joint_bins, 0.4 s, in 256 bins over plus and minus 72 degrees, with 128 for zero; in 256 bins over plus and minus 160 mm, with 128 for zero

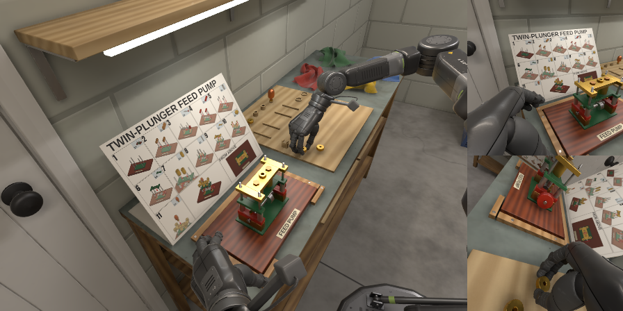R joints 110 84 -111 109 108 -48 -34, 439 -348 25, 0 1 -100, 64 77 1, 17, tips 15 31 124, 24 61 125, 6 64 125, -10 40 63, -21 40 57. L joints 82 60 -67 105 105 -45 20, 519 137 152, -13 -60 -79, -89 43 -18, 96, tips 15 12 123, 21 -106 124, 4 -106 125, -13 -107 122, -28 -104 102. Torso joints 194. Base. Camera 426 362 610, 26 -71 -65, -96 -28 -8

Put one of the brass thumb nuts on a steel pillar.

135 128 138 130 129 114 136 6 128 126 130 128 128 129 128 128 128 128 128 126 128 128 126 128 128 128 128 128 128 128 255 128 128 128 128 128 128 128 128 128 128 128 128 128 128 128 128 128 128 128
